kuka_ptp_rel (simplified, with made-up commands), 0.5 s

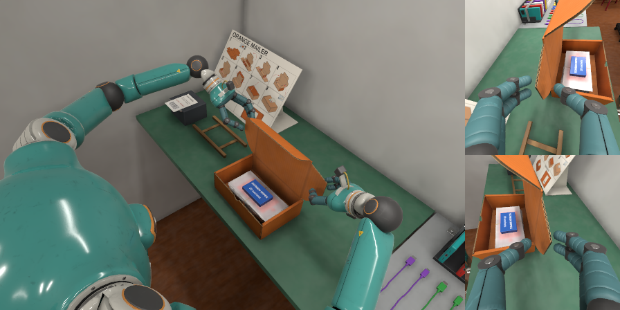R joints 64 51 -17 84 -85 74 -143, 616 -153 181, 27 76 -59, 96 -22 16, 35, tips 0 -26 146, 12 25 147, -12 26 147. L joints 67 62 -29 82 -70 66 -150, 618 190 186, 28 -76 -59, -96 -22 -19, 35, tips 0 27 145, 12 -25 147, -12 -25 146. Torso joints 434. Base. Camera 84 -443 840, 43 57 -70, 81 -59 2

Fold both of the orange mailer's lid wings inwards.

R: PTP_REL {A1 0.00, A2 -0.56, A3 -0.62, A4 0.34, A5 -0.74, A6 -0.70, A7 0.42}
R: GRIP(13.6)
R: SET_thumb({thumb_x 0.0, thumb_y 9.3, thumb_z 0.0})
R: SET_index({index_x 0.0, index_y -7.8, index_z 0.0})
R: SET_middle({middle_x 0.0, middle_y -8.9, middle_z 0.0})
L: PTP_REL {A1 -0.30, A2 -0.53, A3 -0.35, A4 0.47, A5 -0.53, A6 -0.87, A7 0.17}
L: GRIP(15.9)
L: SET_thumb({thumb_x 0.0, thumb_y -8.1, thumb_z 0.0})
L: SET_index({index_x 0.0, index_y 7.7, index_z 0.0})
L: SET_middle({middle_x 0.0, middle_y 7.5, middle_z 0.0})
